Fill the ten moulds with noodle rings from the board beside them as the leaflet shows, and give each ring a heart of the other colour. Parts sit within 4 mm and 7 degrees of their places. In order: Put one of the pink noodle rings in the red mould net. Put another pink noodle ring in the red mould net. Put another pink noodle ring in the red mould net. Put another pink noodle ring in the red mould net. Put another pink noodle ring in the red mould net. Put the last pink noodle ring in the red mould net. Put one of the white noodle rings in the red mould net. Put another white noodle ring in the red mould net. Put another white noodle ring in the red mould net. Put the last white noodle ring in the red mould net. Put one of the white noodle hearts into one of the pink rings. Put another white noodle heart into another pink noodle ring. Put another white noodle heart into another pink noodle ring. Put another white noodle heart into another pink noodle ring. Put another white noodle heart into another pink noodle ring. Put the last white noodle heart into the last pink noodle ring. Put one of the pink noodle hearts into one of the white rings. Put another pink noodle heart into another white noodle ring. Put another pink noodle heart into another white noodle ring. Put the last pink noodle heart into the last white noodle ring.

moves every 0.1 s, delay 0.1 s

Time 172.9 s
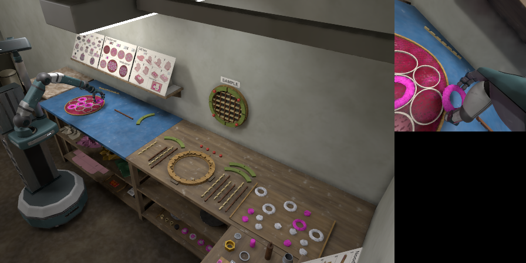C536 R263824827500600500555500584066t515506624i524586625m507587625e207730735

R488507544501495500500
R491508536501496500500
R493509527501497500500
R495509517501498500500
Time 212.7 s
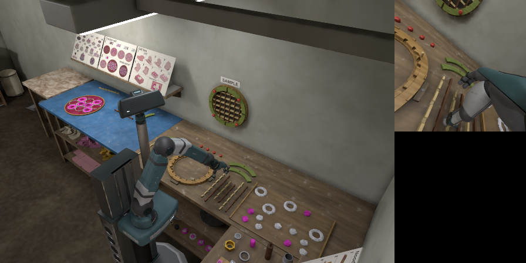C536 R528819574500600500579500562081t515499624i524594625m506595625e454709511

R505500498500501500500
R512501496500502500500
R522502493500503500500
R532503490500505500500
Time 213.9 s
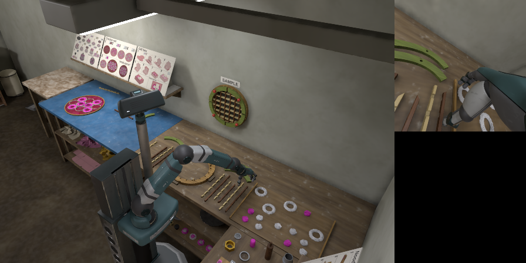C536 R573823562499600500591501542081t515499624i524594625m506595625e481728513

R541508486500504499500
R532508488500504499500
R521508492
R512508496
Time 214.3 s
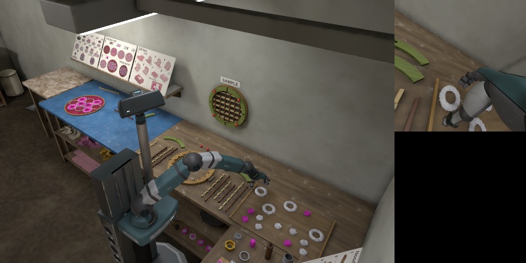C536 R590827557499600500593501537081t515499624i524594625m506595625e490739513

hold
R501501499
hold
hold
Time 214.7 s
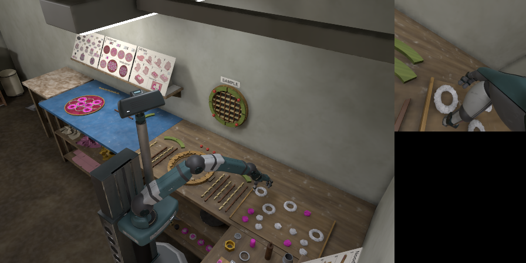C536 R592828556500600500593500537081t515499624i524594625m506595625e491740513

R501506503
R502513505
R503517506
R503517506500499500500
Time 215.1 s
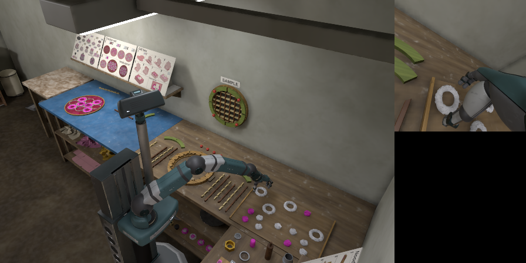C536 R592833558500600500593500537081t515499624i524594625m506595625e492743514

R502514504
R500511502
R499507500
R500504500
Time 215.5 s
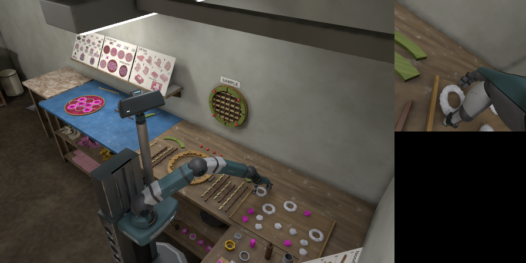C536 R593838559500600500593500538081t515499624i524594625m506595625e494747515

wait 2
Rm501500500
hold
Rt500505500i500494500m501495500
Rm500495500
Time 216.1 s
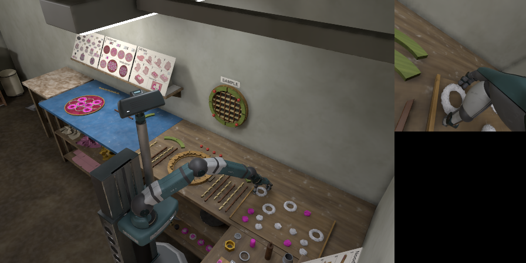C536 R593838559500600500593500538079t515500625i524593625m507594625e494747515

Ri500494500m500495500
Rt500504500i500494500m500495500
Rt500499500i500499500m500495500
Rm500495500
Rt500504500i499498500m500499500
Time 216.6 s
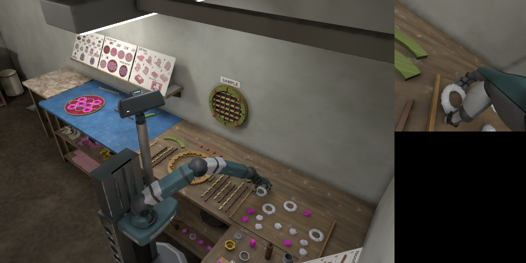C536 R593838559500600500593500538072t515501624i524588625m507588625e494747515

Rt500510500i499496500m500499500
Rt500514500i499494500m500497500
hold
Ri500492500m500494499
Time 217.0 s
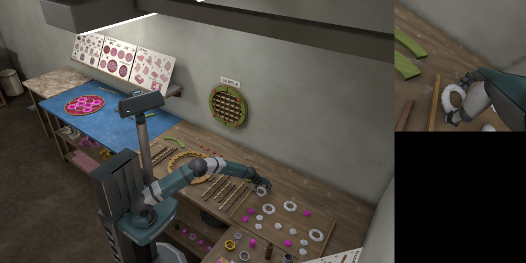C536 R593838559500600500593500538068t515505624i524587625m507588625e494747515

R500495500t501511500
R499489500
R495482501
R488477503500499500500
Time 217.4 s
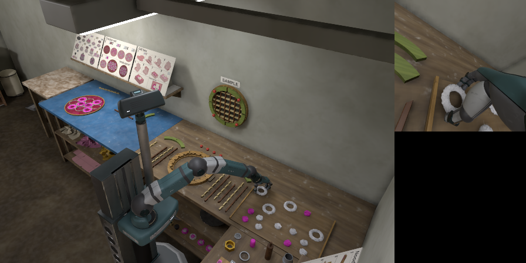C536 R591833559500600500593500538067t515505624i524586625m507587625e492744515

R477474507500498500500
R465477511500496500500
R457482513500495500500
R453487515500495501500
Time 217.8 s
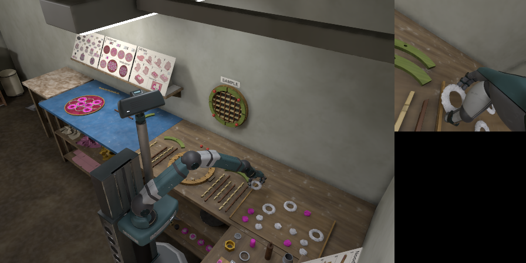C536 R576824564501600500590499543067t515505624i524586625m507587625e483731514

R452492515500494501500
R452494516500494501500
R451495516500494501500
R451496516500493501500
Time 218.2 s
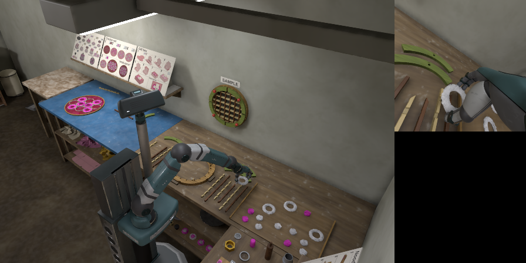C536 R558821569501600500587499550067t515505624i524586625m507587625e471720514

R451496516500493501500
R451496517500492501500
R453496516500492501500
R457497515500493501500
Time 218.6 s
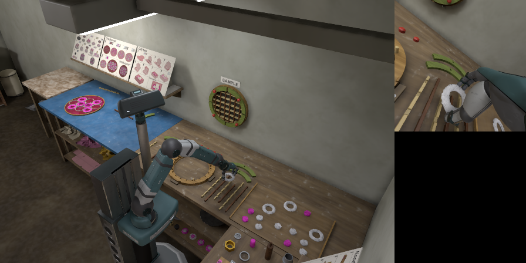C536 R535820575501600500580500560067t515505624i524586625m507587625e460713514

R464498512500494501500
R472498510500495501500
R480498508500497501500
R487499505500498500500
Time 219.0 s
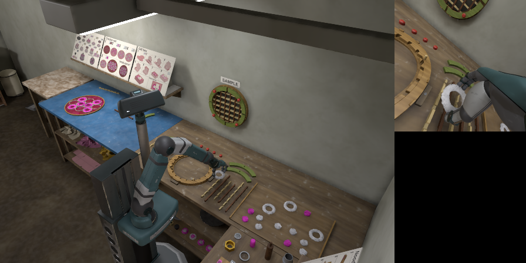C536 R524819579500600500576500565067t515505624i524586625m507587625e454710513

R494500503
hold
R499500501500500501500
hold
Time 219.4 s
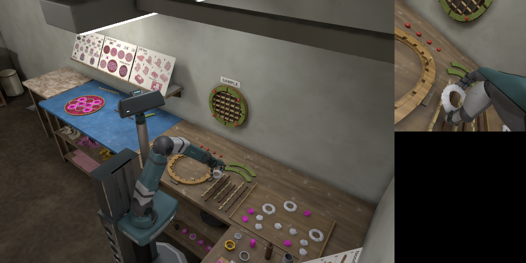C536 R523819579500600500575500566067t515505624i524586625m507587625e453709513

hold
hold
Rt502511500i499494500m499495500 B497500500
B492500500
B486500500
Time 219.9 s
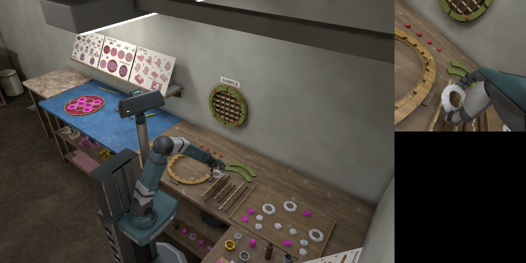C536 R522819579500600500576500566066t515505624i524586625m507587625e452709514

B480500500
B473500500
B468500500
B463500500
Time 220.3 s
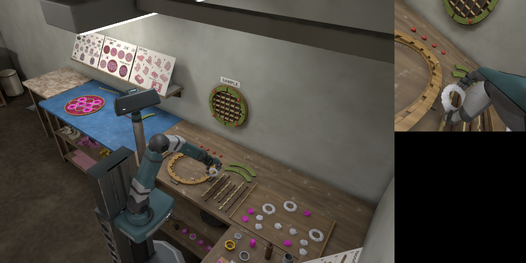C536 R514819585500600500576500566066t516505624i524586625m506587625e443709520

B457500499
B452500499
B448500499
Rt499511500m500496500 B444500500
